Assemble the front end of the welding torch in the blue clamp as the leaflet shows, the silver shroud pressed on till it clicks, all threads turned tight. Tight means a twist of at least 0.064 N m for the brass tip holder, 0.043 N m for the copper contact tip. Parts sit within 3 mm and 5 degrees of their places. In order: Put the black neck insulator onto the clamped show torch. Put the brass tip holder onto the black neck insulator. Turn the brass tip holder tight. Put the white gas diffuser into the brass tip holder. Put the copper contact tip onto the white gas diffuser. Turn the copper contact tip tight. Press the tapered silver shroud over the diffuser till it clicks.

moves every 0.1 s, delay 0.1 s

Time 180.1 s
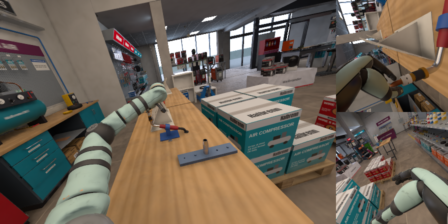C521 R587526225513536592597514481081t513490603i518589604m503590605e589538130 L459557411423562515480500402008t513476604i513445606m506463562e434547336 E547512

L500498500501485500500
L500499499501490501500
L499498499500495501500
L499498499
hold
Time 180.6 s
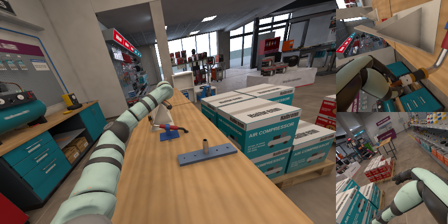C521 R587526225513536592597514481081t513490603i518589604m503590605e589538130 L459557411421562500500500400008t513476604i513445606m506463562e442548338 E547512

L500499499501500500500
hold
hold
L499498498t500498500i500503500
L499497497499500499500t500496500i500506500
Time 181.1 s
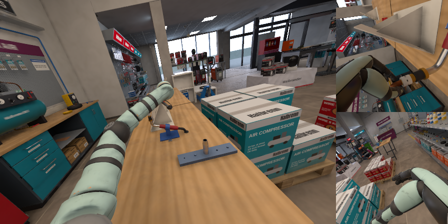C521 R587526225513536592597514481081t513490603i518589604m503590605e589538130 L459557411421562500500500400008t513475604i513446606m506463562e442548338 E547512

Li500506500
Lt500496501i501506500
Lt500497500i501505500
L499499499500501500500t500496500i500501499
L499499497500508500500t500498500i501504499
